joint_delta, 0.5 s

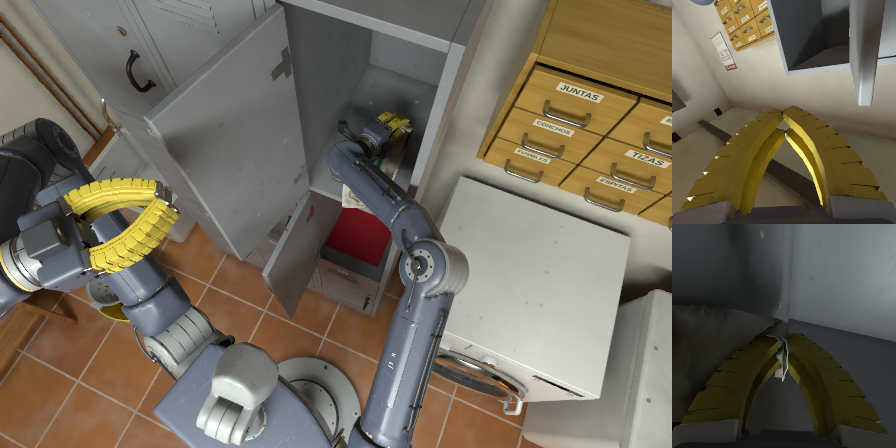R joints 117 -12 -118 72 -152 81 -8, 788 172 1274, 95 -5 -32, 32 -1 95, 1. L joints 158 45 -49 115 134 -117 -84, 193 178 1763, 90 -43 3, 41 89 17, 0. Camera 132 -128 2229, 31 25 -92, 60 -80 -1

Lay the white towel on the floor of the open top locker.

R496496498489502500497499 L500500500500500500500501
